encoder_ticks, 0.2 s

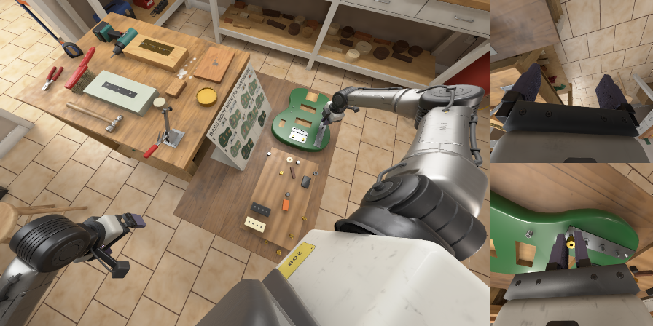R joints 4 80 -44 73 92 -49 -75, 297 -691 74, -1 0 -100, -87 49 1, 14. L joints 62 56 -67 128 77 -99 68, 400 240 315, 0 0 -100, 0 100 0, 94. Torso joints 415. Base. Camera 201 -36 807, 26 -23 -94, -66 -75 0
2089,2962,1549,2873,3097,1488,1194,14,2754,2684,1286,3508,2930,923,2825,94,415,0,0,2048

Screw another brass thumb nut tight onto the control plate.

2091,2955,1548,2868,3092,1489,1194,0,2754,2684,1286,3508,2930,923,2826,94,415,0,0,2048
